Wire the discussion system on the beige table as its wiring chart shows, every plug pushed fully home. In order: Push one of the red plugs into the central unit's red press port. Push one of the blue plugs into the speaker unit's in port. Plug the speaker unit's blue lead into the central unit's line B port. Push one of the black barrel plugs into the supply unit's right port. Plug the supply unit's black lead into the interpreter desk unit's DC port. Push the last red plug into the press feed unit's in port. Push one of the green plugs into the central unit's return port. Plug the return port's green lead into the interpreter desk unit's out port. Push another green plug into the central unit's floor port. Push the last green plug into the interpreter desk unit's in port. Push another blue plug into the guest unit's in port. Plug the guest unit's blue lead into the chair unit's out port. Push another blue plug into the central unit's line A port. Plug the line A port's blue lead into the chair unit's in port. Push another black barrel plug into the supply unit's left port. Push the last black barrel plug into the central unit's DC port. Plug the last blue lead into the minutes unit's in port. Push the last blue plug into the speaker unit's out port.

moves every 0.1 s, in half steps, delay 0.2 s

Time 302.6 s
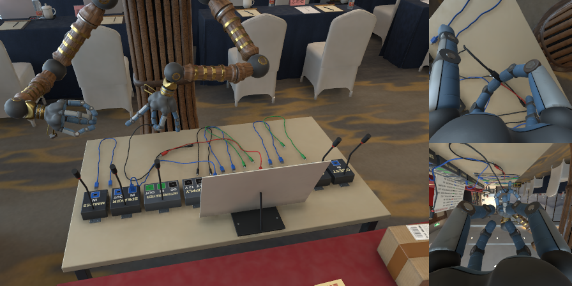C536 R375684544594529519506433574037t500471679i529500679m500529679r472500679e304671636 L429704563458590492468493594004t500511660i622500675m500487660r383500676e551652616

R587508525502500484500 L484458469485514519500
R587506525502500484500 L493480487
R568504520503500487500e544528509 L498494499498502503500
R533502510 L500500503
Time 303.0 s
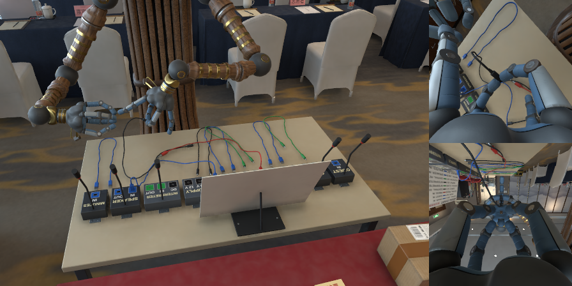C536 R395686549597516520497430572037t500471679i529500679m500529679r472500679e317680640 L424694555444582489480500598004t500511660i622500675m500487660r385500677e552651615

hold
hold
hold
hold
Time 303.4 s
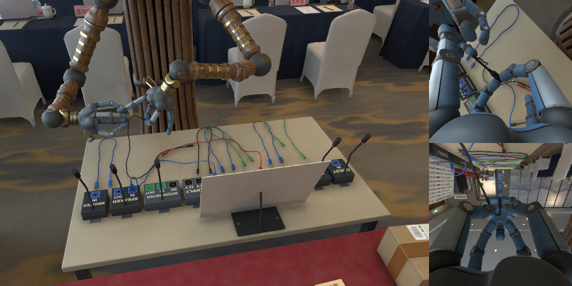C536 R401686551597512520494430571038t500471679i529500679m500529679r472500679e319682640 L424694555444582489481500598004t500511660i622500675m501487660r385500677e552651615

hold
hold
R525510507 Lt500485488m499523481
R548522510
R555520511
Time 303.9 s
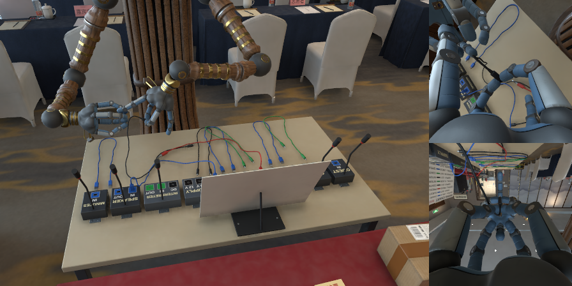C536 R402686551597512520494430571038t500471679i529500679m500529679r472500679e320682641 L424694555444582489481500598004t500511660i622500675m501487660r385500677e552651615

R550512511e518510499
R544502512
R538494510 L500498503
R532492508 Lt500485487m500524480
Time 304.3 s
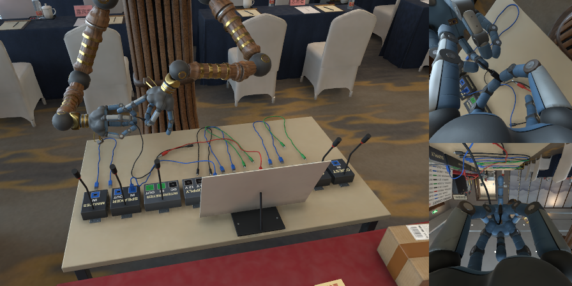C536 R413691553597512520494430571038t500471679i529500679m500529679r472500679e325685641 L424694555444582489481500598004t500511661i622500675m500487660r385500677e552652615

R527494508
R515496507
hold
hold
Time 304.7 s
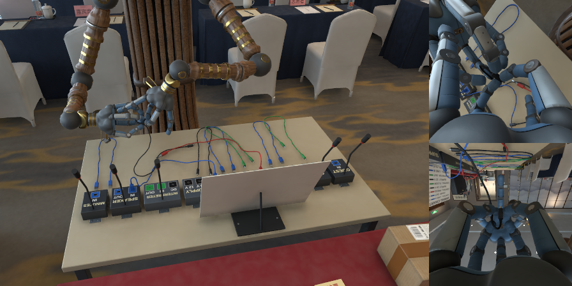C536 R420689554597512520494430571038t500471679i529500679m500529679r472500679e328686642 L424694555444582489481500598004t500511661i622500675m500487660r385500677e552652615

Rt500503500i497500500m500497500r503500500
Rt500505500i495500500m500495500r505500500
R503498502t500505500i495500500m500495500r505500500
Rt500505500i495500500m500495500r505500500
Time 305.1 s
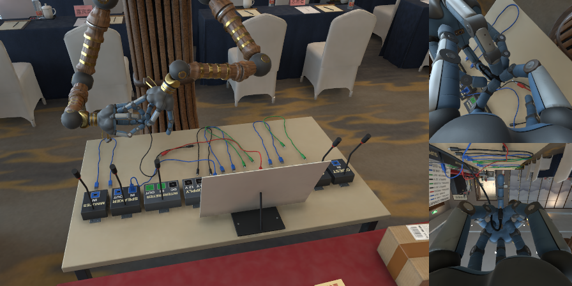C536 R419689554597512520494430571035t500473679i528500679m500527679r473500679e328686642 L424694555444582489481500598004t500511661i622500675m500487660r385500677e552652615

Rt500505500i495500500m500495500r505500500
Rt500506500i494500500m500495500r505500500
Rt500506500i494500500m500495500r506500500
Rt500507499i494500500m500494500r506500500
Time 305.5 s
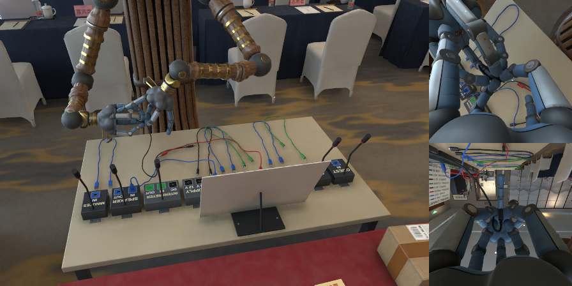C536 R420689554597512520494430571023t500478680i521500679m500521679r479500679e328687642 L424694555444582489481500598004t500511661i622500675m500487660r385500677e552652615

Rt500508499i493500499m500494500r506500500
Rt500508498i492500498m500499499r506500499
Rt500508498i491500498r501500499
Rt500503498i490500498
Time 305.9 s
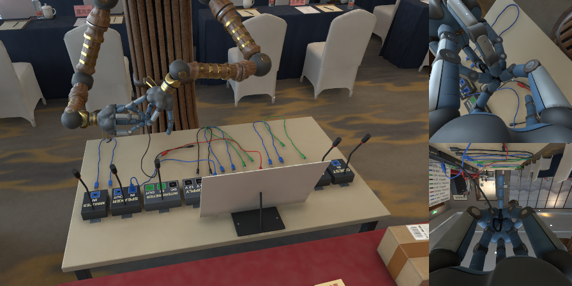C536 R419689554597512520494430571014t500483681i518500681m500517680r484500680e327686642 L424693555444582489481500598004t500511661i622500675m500487660r385500677e553651616

Ri490500497
Ri488500499
Ri488500499
Ri487501497r504501498
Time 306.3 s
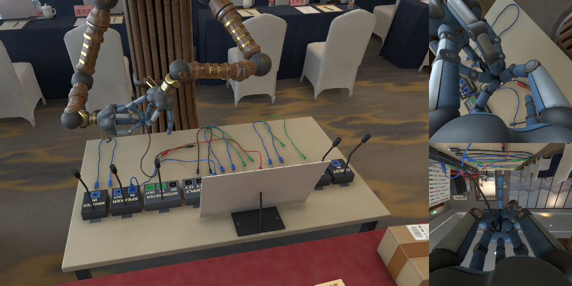C536 R419690554597513520494430571012t500486679i515500682m500518679r482500680e327686641 L424693555444582489481500598004t500511660i622500675m501487660r385500677e553651615

Rt500511494i476501483m500484491r519501489
Rt500521486i462501469m500469480r534501477
Rt500528480i452501456m500461470r544501466
Rt500526481i452501458
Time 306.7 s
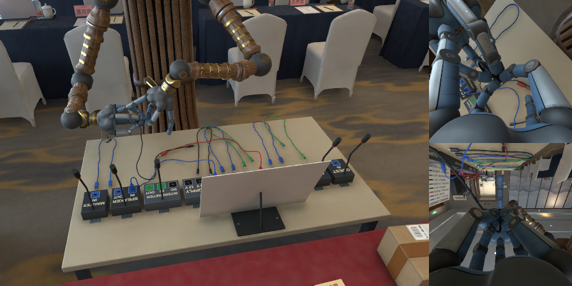C536 R419690554597513520494430571006t500489678i512499684m500515678r483499679e327686641 L425693555444582489481500598004t500511660i622500675m501487660r385500677e553651615

Rr541501468 Lt500488491i505500497m498519485
Rt500524482i454501460 Lt500496497i502500499m498507496
Rr540500468 Lt500500499i501500500m499500500
Lt500501499i499500500m499499500
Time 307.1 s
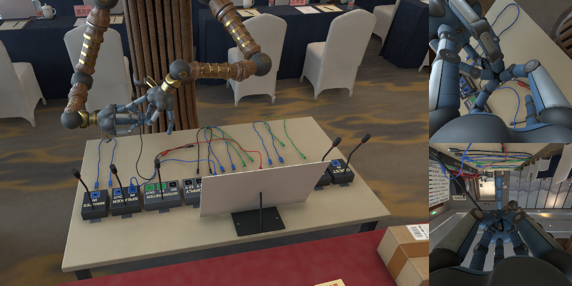C536 R419690554597513521494430571003t500491676i511499682m503514677r486500678e327686641 L425693555444582489481500598004t500511661i623500675m503487660r385500677e553651615

Lt500503500m498499500
Li498500502m498499500
L497500508t500507502i501500500m497498500r494500498
L504488514t500512504i511500493m497495501r484500492
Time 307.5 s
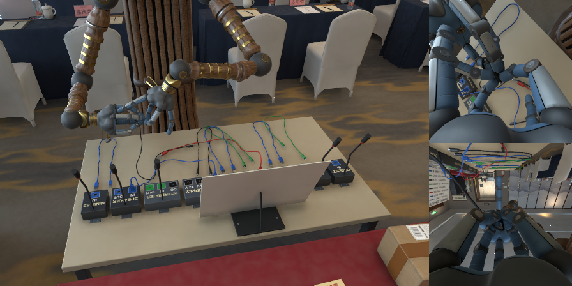C536 R419690554597513520494430571002t500492676i510499682m505513677r486501678e327686641 L425693555444582489480500598008t500511659i622500675m504483661r385500677e553651615

R503498500503502500500 L512474520t500514505i518500488m496494501r480500489
R500498503512510504500 L519468525t500508503i513500491m497496501r482500488
R499498504522518507500t500520486i458502466m491472479r537496472e498502532 L518468532t500501501m497498500r485500489
R501498506527520508500t500516489i464502472m491478484r531496478 L513470541t500498500i510500492m499500500r490500492
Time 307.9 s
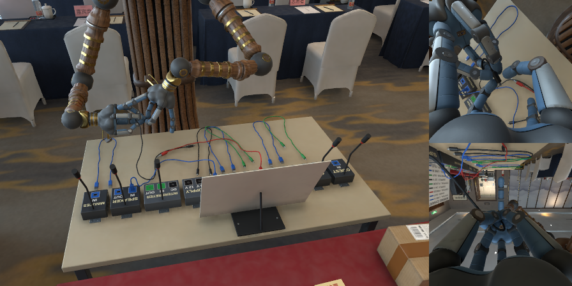C536 R420689554597513520495428570000t500493675i509498681m509509674r486504678e328687643 L426690557444582488480500598028t500523663i632500669m500476663r368500668e555650617

R501496506528520510500t500518487i460502468m491474481r535497475e472490529 L511474544i506500494m501502500r494500495
R501498506529522508500t500521484i456503463m491470477r538497470e443476521 L510476546i506500494r497500497
R499498504529522505500t500522484i454503461m491469475r539497469e424462516 L508476545m501502500
R498498506528520504500e421454509 L505484529
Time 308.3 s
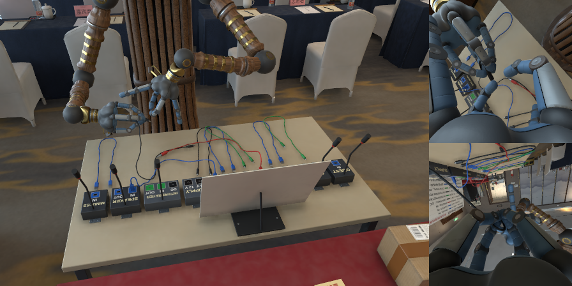C536 R420689554598516507510416553000t500493675i510497681m509509674r486503678e321684650 L429683566444582488480501598026t500522663i642500661m499476663r356500659e559650621

R498498506528522504500t500522484e422450505
R499498504528522504500e423446500 Li501500500
R501498506526520503500e430446495
R501498506516514502500
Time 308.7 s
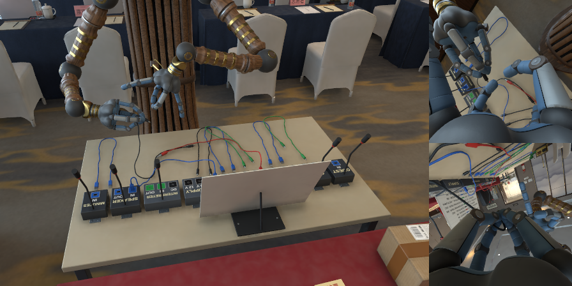C536 R420689554598520495520407530000t500493675i510498681m509509674r487503678e304673652 L430681571444582488480500598025t500522663i645500657m500478663r355500657e560650622

Re487488497
R502498501t500520486i457502465m491471478r536497472
Rt500515490i464502473m491478485r529497479
Rt500514491i464503474m491479486r529497480
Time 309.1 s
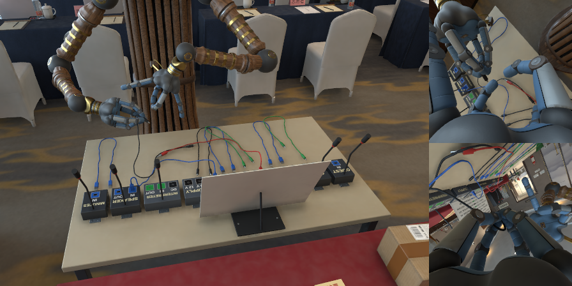C536 R420689555597522489523405519000t500493675i510498681m509509674r487503678e298669652 L430681570444582489481500598025t500522663i646500657m500478663r355500657e560650622

hold
R513498493503502505500 L523502503500502497500
R534500476512504517500t500515490 L565508505499504489500e541472519
R551500464517506526500 L593510508500506484500e556460529
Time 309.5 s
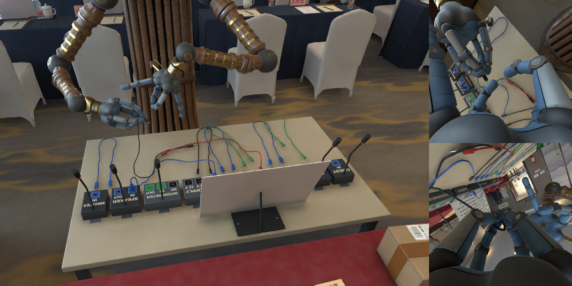C536 R420689554597522489524405519000t500493676i511497681m509510674r486503678e298668650 L431681571444582489481500598025t500522663i646500658m500478663r355500657e562649623

R555498459519508528500t500516489i462503472m491477484r531497478 L601512508500508484500e556460536
R555496459518510529500t500519487i459503467m491473480r535497474 L601512508500508484500e553460537
R554494461516512528500t500521485i455503463m491470477r538497471 L601512508501508483500e548460536
R554494461516514528500t500522483i454503460m491468475r539497468 L601512508501508483500e544458535
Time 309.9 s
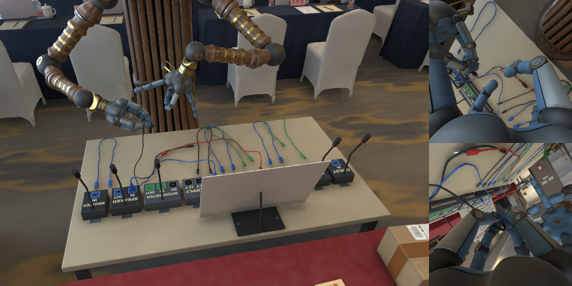C536 R429690547592538489539408507000t500493676i511497681m509510674r486503678e294660631 L448684571451587490485503599025t500522663i646500658m500478663r355500657e571643629

R553496458516514528500 L599514507499508482500e542456533
R555498459516514528500 L599514507501510483500
R555498459513516528500 L599512507501508483500
R553498458513516528500 L598512508501508483500
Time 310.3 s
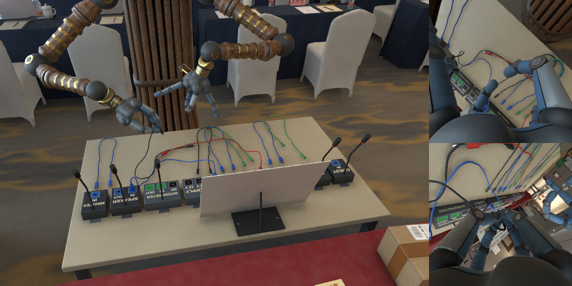C536 R440691537580559488558419491000t500494675i511498681m510510674r487503678e297649604 L470687573462592492492505600025t500522663i646500658m500478663r355500657e582634638

R553498458513516528500 L598514508501508483500e529458531
R553500458510516529500 L599514507502508481500e529454528
R553504458510518529500 L596512507502508481500e525462530
R552510454510518529500t500520486i457502465m490471478r536497472 L596512507502508484500e520464529
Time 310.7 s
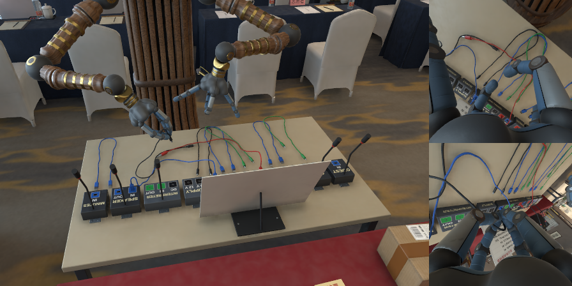C536 R453692526562577488573437473000t500494675i510498681m510510674r487503678e317639577 L496691574475597495500506600025t500522663i646500658m500478663r355500657e591623649

R548518449509518527500t500520485i456502463m490470477r537497471 L596512507502510484500e520462526
R546528445507518526500t500518487i459502467m490473480r534497474 L596512507502508484500e517462524
R546536439507518526500t500520485i455503463m490470477r537497471 L596512507502508484500
R540542440506518525500t500522484i454503461m491468475r539497469 L596512507502508481500
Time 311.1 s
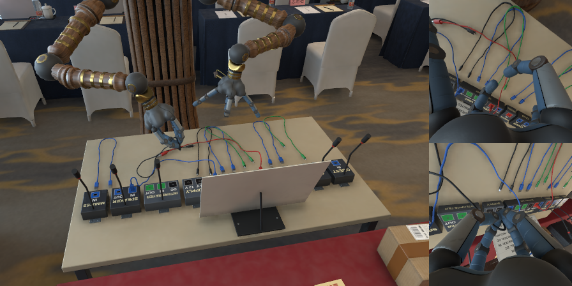C536 R464696515543590489580457458000t500493675i511497681m509510674r487503678e340631561 L519694575486599497508504600025t500522663i646500658m500478663r355500657e596615657

R532544446504516524500e610476470 L596514507502508481500
R522540453502512517500e589482481 L573508504503506487500
R513538461499506507500 L530502504
R504530475
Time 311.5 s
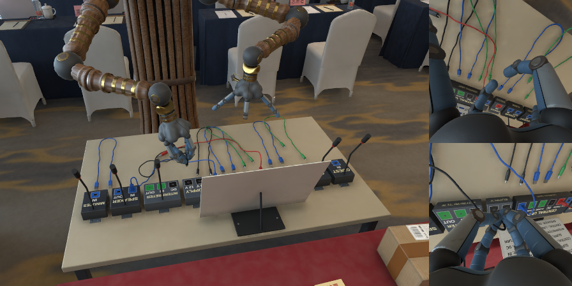C536 R473705502524597490580475446000t500494675i511498681m510510674r487503678e363626554 L541698576498600500514501599025t500522663i646500658m500478663r355500657e599609663

R497514490 L493496502500500497500
Rt500520486i456502464m490471478r536497472
Rt500514490i463502473m490478485r529497479
Ri464503474r529497480
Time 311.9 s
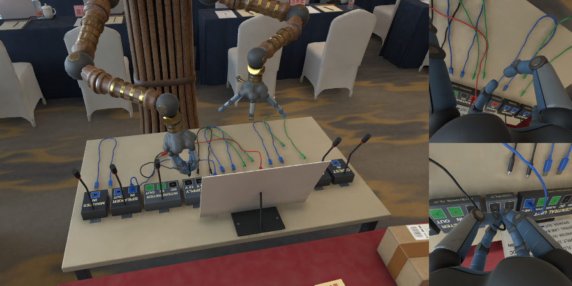C536 R474711497522597490580476445000t500494675i511498681m510510674r487503678e367627554 L543697576500600500515500599025t500522663i646500658m500478663r355500657e599609663

hold
hold
R494498501 L496498499
R493498499
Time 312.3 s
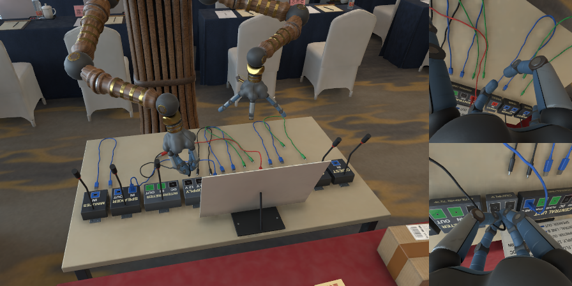C536 R474711497522597489580476445000t500493675i511497681m509510674r487503678e367627554 L543698576500600500515500599025t500522663i646500658m500478663r355500657e599609663

hold
hold
hold
R500506497
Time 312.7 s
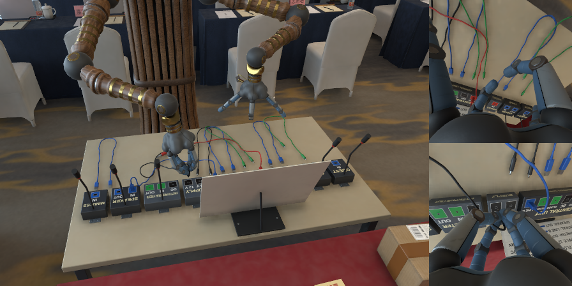C536 R473711497522597489580476445000t500493675i511497681m509510674r487503678e366627554 L542698576500600500515500599025t500522663i646500658m500478663r355500657e599609662

R498516493
R498520493
R498518493
R498514496
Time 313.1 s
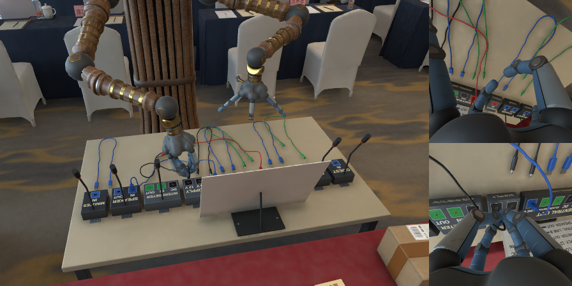C536 R473714496522597490580476445000t500493675i511497681m509510674r487503678e368628555 L542698576500600500515500599025t500522663i646500658m500478663r355500657e599609662

R497512500
R496512502
R498512503t500516490i462502472m491476484r531497478
Rt500518487i459502467m491473480r534497474
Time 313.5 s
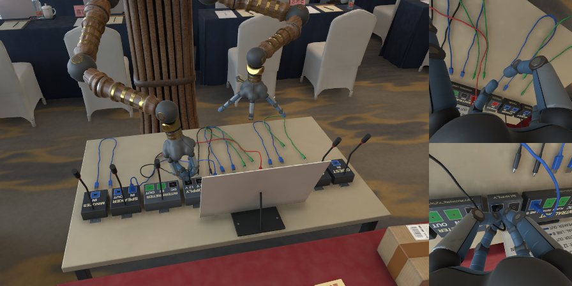C536 R473717495522597489580475445000t500493675i511498681m509510674r487503678e369630555 L542697576500600500515500599025t500522663i646500658m500478663r355500657e599609662

Rt500521485i455502463m490470477r538497470 L497500500
Rt500522484i454503461m490468475r539497469
hold
R498510503
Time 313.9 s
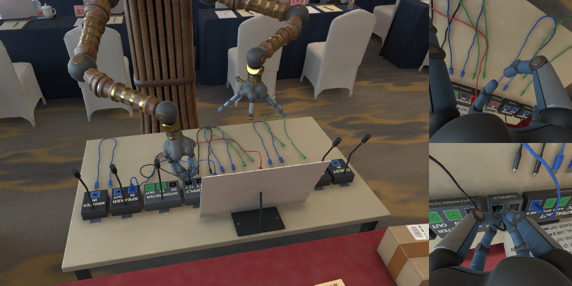C536 R474717495522597489580475445000t500494675i511498681m510510674r487503678e369630555 L542698576500600500515500599025t500522663i646500658m500478663r355500657e598609662

R498514503
R498518503
hold
R496518502
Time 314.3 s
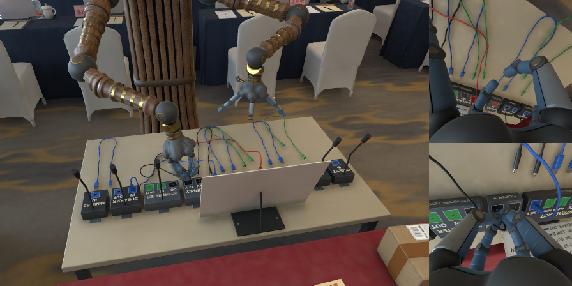C536 R474717495523597489580475445000t500494675i511498681m510510674r487504678e369630555 L542698576500600500515500599025t500522663i646500658m500478663r355500657e598609662

Rr538496469
hold
R496514505
R496502505e508492496
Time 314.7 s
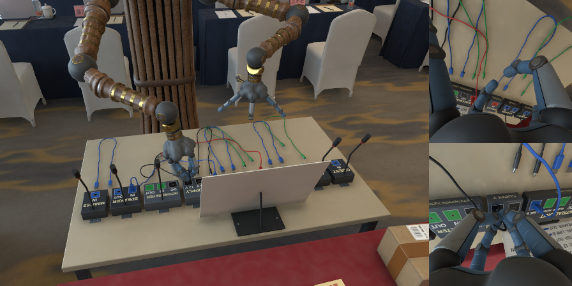C536 R474717495523597489580475445000t500494675i511498681m510510674r487504678e369630555 L542698576500600500515500599025t500522663i646500658m500478663r355500657e598609662

R498488503
R499486502503500500500
R499488502507498498500t500517488i460502469m490474482r532497476
R498498503t500513491i464502474m490479486r528497480
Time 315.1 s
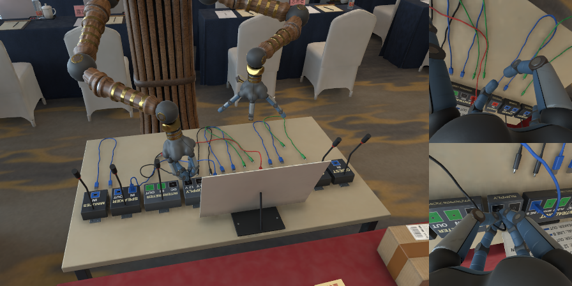C536 R474716495522597490580476445000t500494675i511498681m510510674r487503678e369629555 L542698576500600500515500599025t500522663i646500658m500478663r355500657e598609662

R498508503
R498512503m490478485
R496514502t500515490i462502472m490476484r528500480
R496514502t500517488i459502467m490472480r532500476
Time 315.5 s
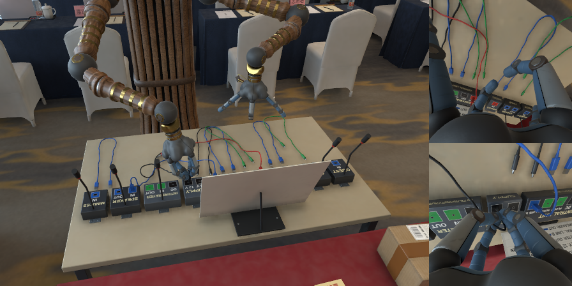C536 R474716495523597492580476445000t500494675i511498681m510510675r489500677e369629555 L542697576500600500515500599025t500522663i646500658m500478663r355500657e598609662

R498514503t500520485i455502463m491469476r535500472
Rt500521484i454502460m490468474r537499470
Ri454502461
hold
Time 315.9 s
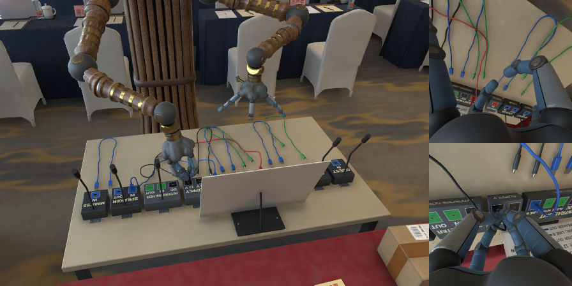C536 R473717495523597492580476445000t500494675i510498681m510510674r489501677e370629555 L542698576500600500515500599025t500522663i646500658m500478663r355500657e598609662

hold
R499500504
R499494504
R499492504
R499492504m491468475
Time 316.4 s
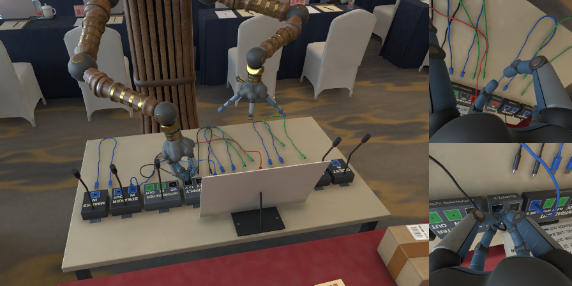C536 R473717495523597492580477445000t500494675i510498681m509510674r489501677e370629555 L542698576500600500515500599025t500522663i646500658m500478663r355500657e598609662

R498494503t500516489i460502469m491474482r531499477
Rt500513491i464502473m491478485r527499481
Rt500511493i468502477m492481488r523498484
Rt500512492i466502475m495481487r524497483
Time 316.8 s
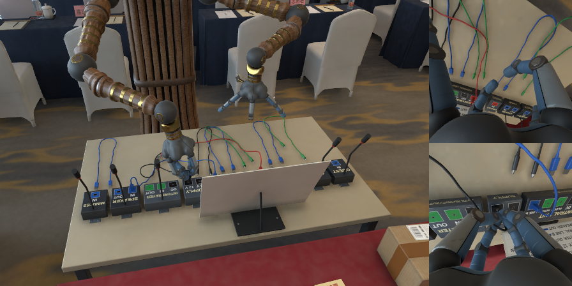C536 R473716495523597492580477445000t500494675i510498681m508510674r489502677e369629555 L542698576500600500515500599025t500522663i646500658m500478663r355500657e598609662

Rt500507496i473502483m495488493r517497490
Rt500506496i474502483r516497490
hold
Rt500507496 L498498503500502500500
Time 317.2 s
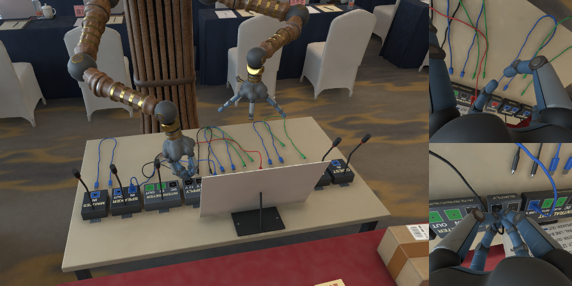C536 R473716495523597492580477445000t500494675i511498682m505509675r489502677e369629555 L542698576500600500515500599025t500522663i646500658m500478663r355500657e598609662

L499498502500514500500
L497498500500526500500
L497498500500532500500
L497498500498532499500
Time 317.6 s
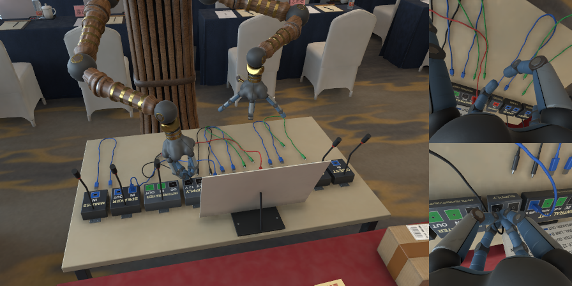C536 R473716495523597492580477445000t500494675i511499682m504509675r489502677e369629555 L542698576500600500520500598025t500522663i646500658m500478663r355500657e599608662

L499496502498532499500e502484491
R497494508 L498496503500532500500
R491470534 L498498503500532500500
R485444564e451486497 L499498502500532500500
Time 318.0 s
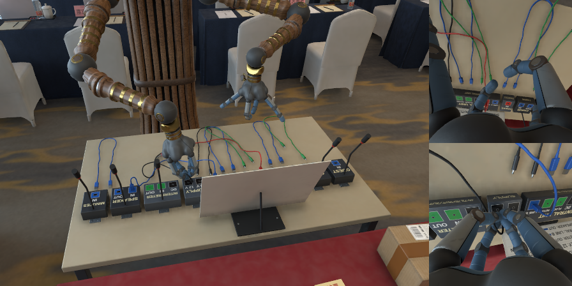C536 R473716495523597492580477445000t500494675i511499682m504509675r489502677e369629555 L542698576500600500543500590025t500522663i646500658m500478663r355500657e599605661

R481434579t500509494i471501481m496486491r519498487e447482496 L499496502500530500500
R481434579t500511492i467501477m496482488r523498484e453482498 L498498503500530500500
R481436579t500498503i490501498m496503504r502498501e460482499 L497498500500532500500
R479442578t500498504 L497498500500532500500
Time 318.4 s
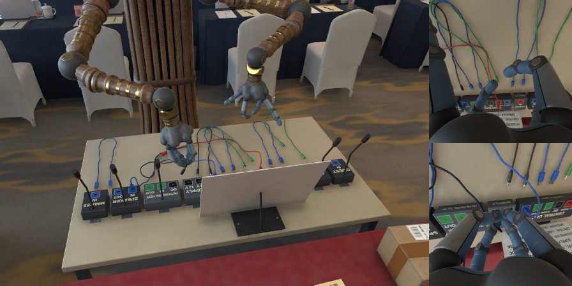C536 R471704509523597491580476445000t500494675i511499682m504509675r489502677e356626555 L542697576500600500566500575025t500522663i646500658m500478663r355500657e599602660

R469458575502494501500t500499503m497501503r503498501 L497498500500532500500
R456476572499488502500t500503501m499497501r507499499 L499498502498528499500e499488489
R443498569495480503500t500504500m499496500r509499499 L499498502498516499500
R456508547495484503500t500506501i489501495m499495500r511499499 L496498502500506500500
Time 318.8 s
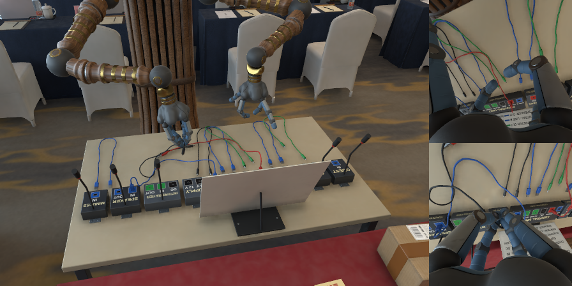C536 R465693525523597491582475448000t500492679i512499685m501512679r487501681e345624557 L542698576500600500583500556025t500522663i646500658m500478663r355500657e600599659

R481506518m500493501r511499498e488496503
R496502502502498501500m500492501
Rt500506497m500489497r512498495
Rt500518490i469500483m500476483r529498484
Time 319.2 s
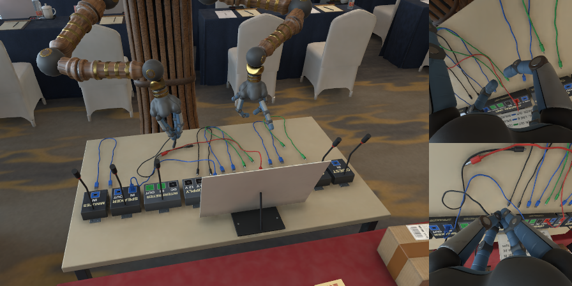C536 R458694533523597490586475455000t500494682i514500685m500511683r488502684e339624558 L542697576500600500586500552025t500522663i646500658m500478663r355500657e600599659

Rt500529482i452500469m499462468r545498469
Rt500536475i443500457m499455458r555498458
Rm499454460r554497458
Rm499454460
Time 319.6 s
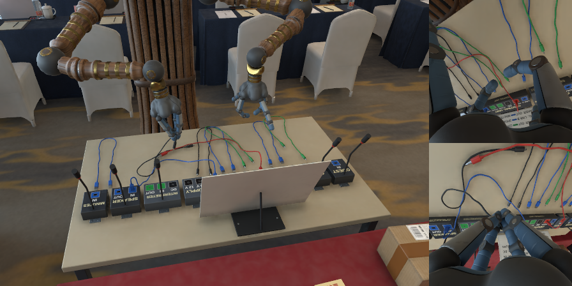C536 R458694533523597490586476456000t500496681i512501684m501510682r489504684e339624558 L542698576500600500586500552025t500522663i646500658m500478663r355500657e600599659

hold
hold
R486502512498496499500 L495496503
R470508525497490500500 L492496507
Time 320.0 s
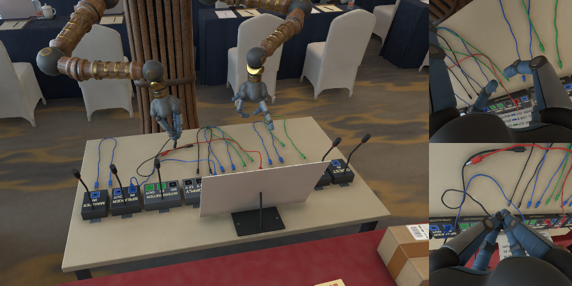C536 R458694533523597491586476456000t500497681i511501684m501510681r490504684e339624558 L542698576500600500586500552025t500522663i646500658m500478663r355500657e600599659

R448518543493482502500 L493496505
R433528556490474503500
R425532563491472505500e434498529
R425532563491472505500e435492530
